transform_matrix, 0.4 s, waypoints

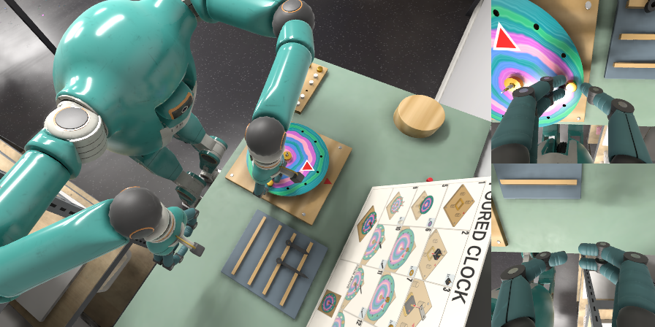R 383 -320 971, 1 1 -100, 0 -100 -1, 15, tips 0 -16 129, 12 15 130, -12 16 130. L 477 -98 908, 0 1 -100, -10 -100 -1, 21, tips 0 20 146, 12 -19 147, -12 -19 147. Base. Camera 605 -329 1594, -27 33 -90, 88 46 -10
right matrix: 1.000 -0.001 0.010 0.383 -0.001 -1.000 0.008 -0.320 0.010 -0.008 -1.000 0.971; gripper: 0.015; thumb: 0.000 -0.016 0.129; index: 0.012 0.015 0.130; middle: -0.012 0.016 0.130
left matrix: 0.995 -0.095 0.005 0.477 -0.095 -0.995 0.007 -0.098 0.004 -0.008 -1.000 0.908; gripper: 0.021; thumb: 0.000 0.020 0.146; index: 0.012 -0.019 0.147; middle: -0.012 -0.019 0.147
base: 0.000 0.000 0.000

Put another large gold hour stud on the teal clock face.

right matrix: 1.000 -0.001 0.009 0.383 -0.001 -1.000 0.008 -0.320 0.009 -0.008 -1.000 0.971; middle: -0.012 0.016 0.131
left matrix: 0.999 -0.043 0.005 0.475 -0.043 -0.999 0.007 -0.088 0.005 -0.007 -1.000 0.930; thumb: 0.000 0.019 0.146; index: 0.012 -0.020 0.147; middle: -0.012 -0.018 0.147
